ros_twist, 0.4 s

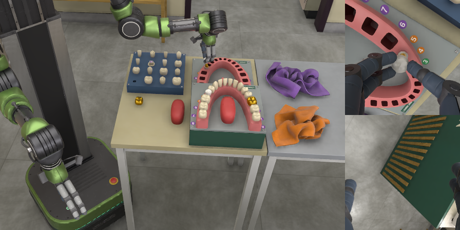R 618 -219 162, 53 0 -85, 85 0 53, 126, tips 0 -75 146, 12 74 147, -12 74 147. L 269 627 104, 0 -1 -100, -95 31 -1, 13, tips 0 14 145, 12 -16 146, -12 -16 146. Base. Camera 1276 -369 1153, -55 44 -71, 62 79 1

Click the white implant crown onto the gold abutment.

right_twist: {linear: {x: 0.000, y: -0.001, z: 0.000}, angular: {x: 0.00, y: 0.00, z: 0.00}}
right_gripper: {position: 0.126}
right_thumb: {thumb_x: 0.000, thumb_y: 0.000, thumb_z: 0.000}
right_index: {index_x: 0.000, index_y: 0.000, index_z: 0.000}
right_middle: {middle_x: 0.000, middle_y: 0.000, middle_z: 0.000}
left_twist: {linear: {x: -0.001, y: 0.006, z: -0.016}, angular: {x: 0.00, y: 0.00, z: 0.05}}
left_gripper: {position: 0.000}
left_thumb: {thumb_x: 0.000, thumb_y: 0.000, thumb_z: 0.000}
left_index: {index_x: 0.000, index_y: 0.000, index_z: 0.000}
left_middle: {middle_x: 0.000, middle_y: 0.000, middle_z: 0.000}
cmd_vel: {linear: {x: 0.000, y: 0.000}, angular: {z: 0.000}}
